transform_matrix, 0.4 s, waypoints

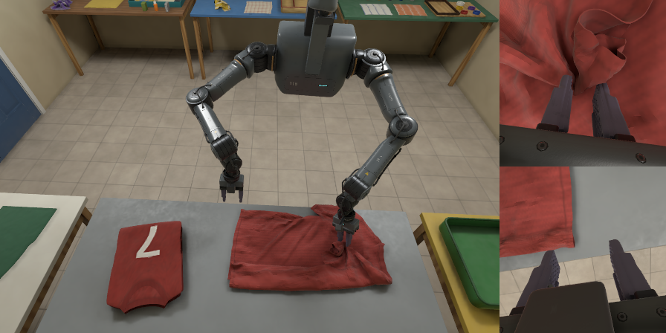R 565 -287 943, 14 1 -99, 7 -100 1, 60. L 640 208 818, 38 14 -91, -53 -77 -34, 26. Base. Camera 1213 -123 1937, -64 -9 -76, -13 99 0
right matrix: 0.987 0.073 0.141 0.565 0.073 -0.997 0.005 -0.287 0.141 0.005 -0.990 0.943; gripper: 0.060
left matrix: 0.754 -0.535 0.382 0.640 -0.619 -0.773 0.140 0.208 0.220 -0.341 -0.914 0.818; gripper: 0.026
base: 0.000 0.000 0.000

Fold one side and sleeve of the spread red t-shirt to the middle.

left matrix: 0.734 -0.566 0.376 0.620 -0.645 -0.754 0.123 0.200 0.214 -0.333 -0.918 0.867; gripper: 0.030
base: 0.000 0.000 0.001
